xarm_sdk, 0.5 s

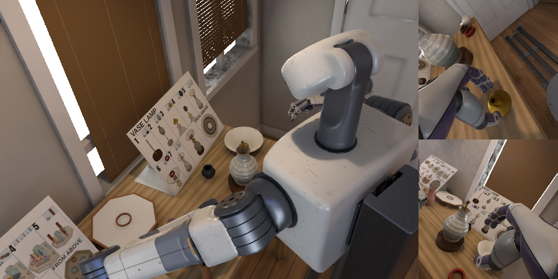R 377 -307 228, 19 55 -81, 57 61 55, 62, tips 15 8 124, 24 85 126, 6 86 125, -10 40 66, -22 39 59. L 293 68 39, 0 0 -100, -36 93 0, 46, tips 15 -16 124, 23 -77 126, 6 -76 126, -10 -40 66, -22 -39 60. Base. Camera -247 485 1066, 62 -40 -67, -61 -79 -9
right.set_servo_cartesian([377.1, -306.7, 227.8, 145.8, -11.6, 144.4])
right.set_gripper_position(549)
right.move_thumb(15.1, 8.3, 124.3)
right.move_index(23.6, 85.0, 125.6)
right.move_middle(6.3, 85.5, 125.3)
right.move_ring(-10.2, 40.1, 66.3)
right.move_little(-21.6, 39.3, 59.1)
left.set_servo_cartesian([293.2, 67.6, 39.2, -180.0, 0.1, -159.1])
left.set_gripper_position(407)
left.move_thumb(15.3, -15.6, 124.5)
left.move_index(23.4, -76.9, 125.6)
left.move_middle(5.9, -76.2, 125.7)
left.move_ring(-9.7, -39.8, 66.1)
left.move_little(-21.6, -39.4, 59.6)
base.move(0.0, 0.0, 0.0)

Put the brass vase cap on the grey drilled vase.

right.set_servo_cartesian([377.0, -306.6, 227.8, 145.8, -11.6, 144.4])
right.set_gripper_position(552)
right.move_thumb(15.3, 7.8, 124.3)
right.move_index(23.7, 84.5, 125.6)
right.move_middle(6.3, 85.7, 125.4)
right.move_ring(-10.3, 40.8, 65.6)
right.move_little(-21.4, 39.3, 59.0)
left.set_servo_cartesian([293.2, 67.6, 22.9, -179.9, 0.1, -159.1])
left.set_gripper_position(370)
left.move_thumb(15.4, -17.8, 124.0)
left.move_index(24.3, -75.3, 125.0)
left.move_middle(5.9, -75.1, 125.2)
left.move_ring(-9.6, -40.0, 66.6)
left.move_little(-21.5, -39.4, 59.7)
